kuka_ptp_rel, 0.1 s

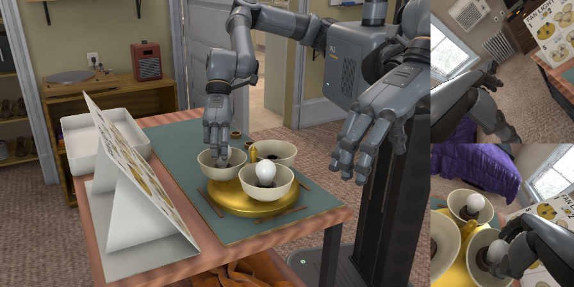R joints 105 33 -94 100 95 -34 17, 513 179 124, 1 1 -100, 30 96 1, 53, tips 16 12 124, 27 81 125, 6 81 125, -13 40 67. L joints -23 66 64 121 74 -100 21, 351 572 277, 0 0 -100, -94 -35 0, 96, tips 17 13 122, 29 -106 123, 6 -107 125, -18 -107 121. Torso joints 580. Camera 630 1012 518, -11 -90 -41, -99 13 -3

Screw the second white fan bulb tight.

R: PTP_REL {A1 -3.67, A2 -2.02, A3 5.41, A4 -4.38, A5 4.94, A6 -6.10, A7 -13.80}
R: GRIP(53.1)
L: PTP_REL {A1 0.03, A2 -0.01, A3 0.17, A4 -0.15, A5 0.08, A6 -0.09, A7 -0.15}
SET_torso({t1 -0.9})
